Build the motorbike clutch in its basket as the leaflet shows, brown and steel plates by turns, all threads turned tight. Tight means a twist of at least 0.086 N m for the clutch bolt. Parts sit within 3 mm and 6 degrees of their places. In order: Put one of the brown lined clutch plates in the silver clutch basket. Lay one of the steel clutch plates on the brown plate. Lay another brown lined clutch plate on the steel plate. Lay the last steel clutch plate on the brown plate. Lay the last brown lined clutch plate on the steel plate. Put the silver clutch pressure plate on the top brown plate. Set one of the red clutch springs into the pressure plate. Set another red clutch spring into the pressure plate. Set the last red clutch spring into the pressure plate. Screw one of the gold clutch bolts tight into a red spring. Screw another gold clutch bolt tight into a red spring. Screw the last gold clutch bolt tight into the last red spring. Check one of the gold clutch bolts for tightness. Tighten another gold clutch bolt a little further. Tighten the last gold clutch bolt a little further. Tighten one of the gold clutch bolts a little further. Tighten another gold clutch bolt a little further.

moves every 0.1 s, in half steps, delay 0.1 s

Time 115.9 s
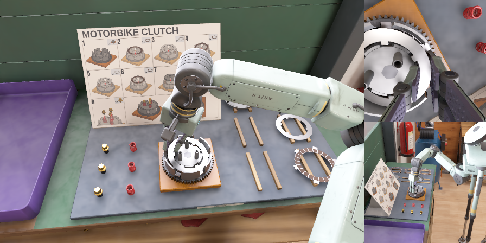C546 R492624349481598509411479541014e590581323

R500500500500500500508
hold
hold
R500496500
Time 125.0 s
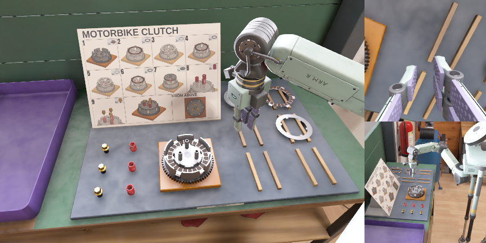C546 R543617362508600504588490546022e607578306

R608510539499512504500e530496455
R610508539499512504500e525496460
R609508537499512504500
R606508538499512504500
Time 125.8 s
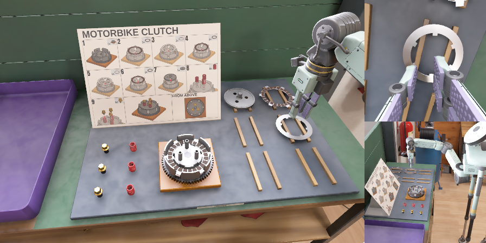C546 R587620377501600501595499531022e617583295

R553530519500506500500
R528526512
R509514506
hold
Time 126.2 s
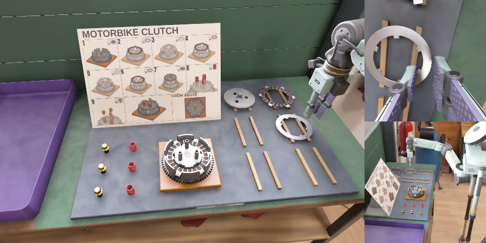C546 R599626381500600500596500526022e618587296

R498500500500500500500
hold
R500500500
R500508500
R502526500500502500500
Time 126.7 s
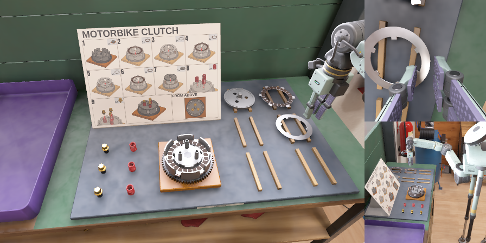C546 R600626381500600500596500526022e618587296

R502538500
R502540500
R502528500
R506518501
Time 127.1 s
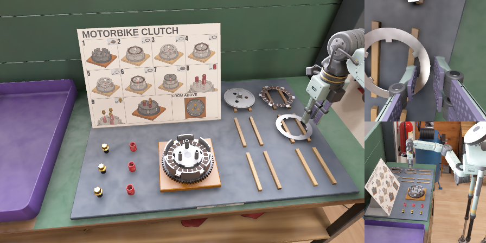C546 R600633382500600500597500526022e619590295

R508512502
R507508504
R506506501
R504504501
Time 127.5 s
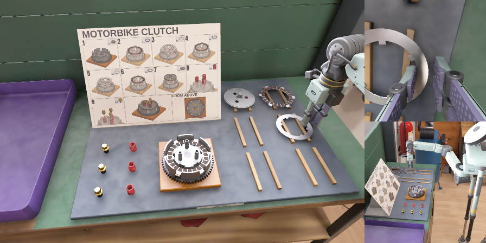C546 R601635382500600500597500526022e619591295

R502502500
hold
hold
R500500500500500500485
hold
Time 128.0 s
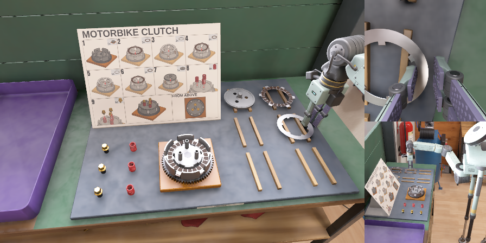C546 R601636382500600500597500526022e619592295

hold
hold
hold
hold
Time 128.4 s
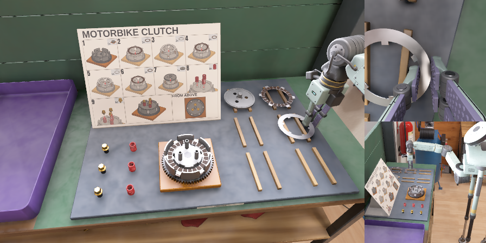C546 R601636382500600500597500526014e619592295

R500486500
R498464500500498500500
R483440494500494498500
R460426486501490496500
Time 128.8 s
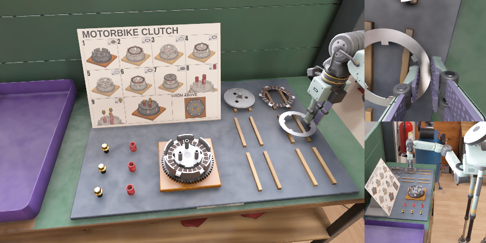C546 R601631382500600500596500526014e619590295

R437430479503488495500
R418444471501488494500
R407462466501490496500
R399474465500490498500
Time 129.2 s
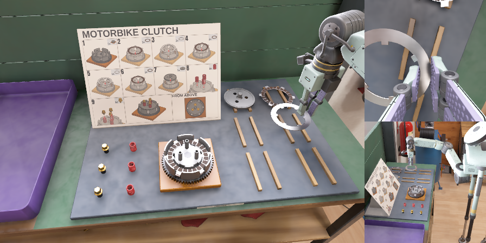C546 R588619377505600502594495534014e617582295

R397482464500490498500
R397484464501490496500
R395486464501490496500e479484522
R395484464500488498500
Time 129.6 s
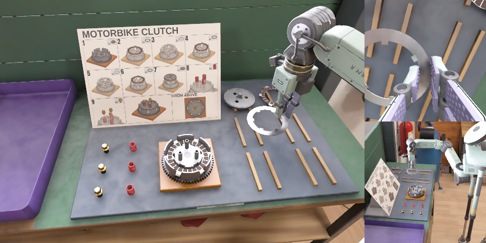C546 R567615370507600503591492541014e614577296

R399486465500488498500
R399484465500490498500
R397484464503490496500
R399484465503490496500
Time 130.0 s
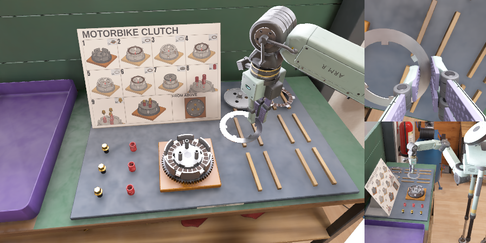C546 R545611362510599505587489547014e608573302

R399486465500490498500
R399486465500490498500
R404492468502490498500e446488542
R410500469502492498500e448512553
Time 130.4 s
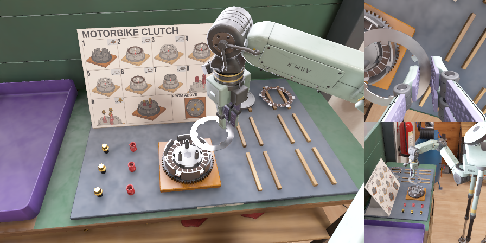C546 R525609355512599507583486553014e597566309

R428514475500494498500e456516546
R454526484500496498500
R475526491
R491514496500498502500
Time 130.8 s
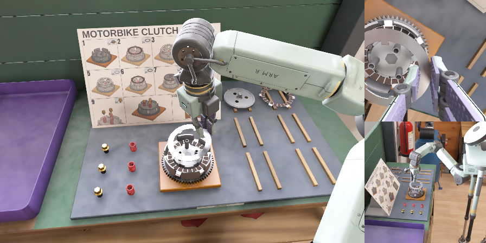C546 R512612351514599509581484557014e588568317

R498504500
hold
hold
R502518500
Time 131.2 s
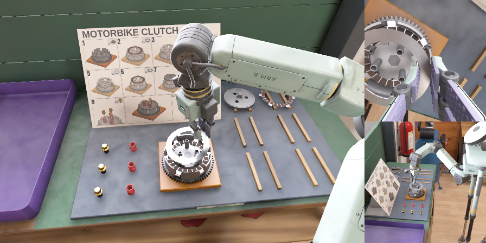C546 R511613350513599509581485557014e588568318

R502536500
R502540500
R500530500
R500526500
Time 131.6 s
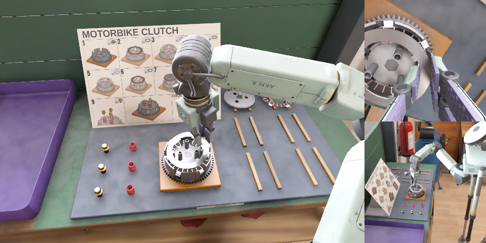C546 R511619350513599509581484557014e589571318

R500524500
R500514500
hold
R500500500
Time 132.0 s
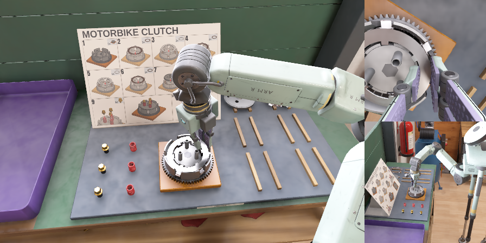C546 R511623350513599509581484557014e589572319

hold
R500500500500500500510
R500500500500500500508
hold
hold
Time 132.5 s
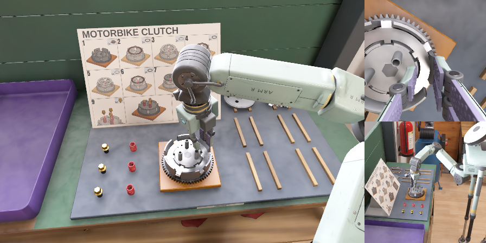C546 R511623350513599509581484557022e589572319

R500496500
R500480500
R505462503500506500500
R529460520500534502500
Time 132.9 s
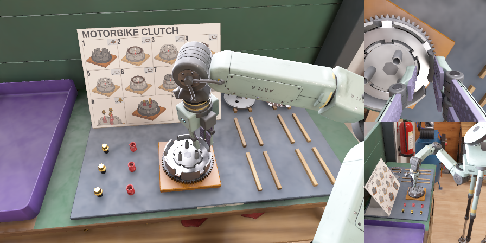C546 R511621351513599509581485557022e589572319

R555470540499564504500
R576488557497582505500
R585498562499584506500
R591504566499582504500
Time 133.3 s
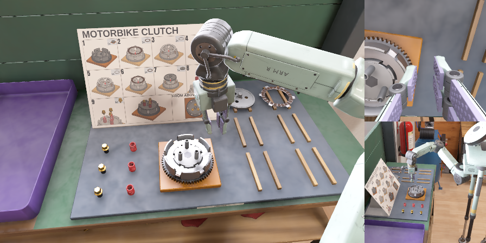C546 R523616359512599502598488516022e592568314

R589506565501578504500
R589508565503576505500
R591510566503578505500
R590510568503580505500e515512495
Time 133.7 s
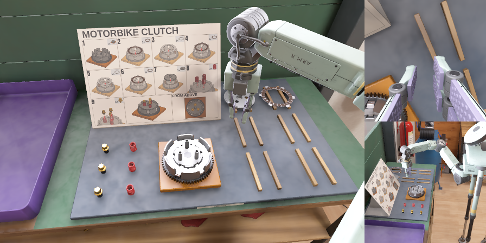C546 R541617373508600496592491461022e597568310

R588510567504578503500
R588510567506578501500
R588508567506578501500
R587508565506576501500
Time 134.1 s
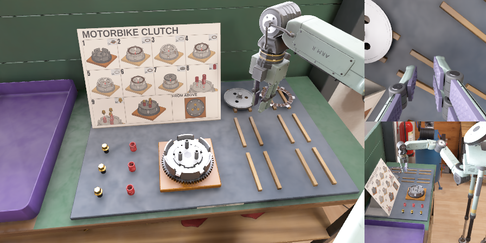C546 R560619386503600495557495418022e599571310

R587510565506576501500
R583514562506572499500
R572520556506564499500
R551528541504546499500
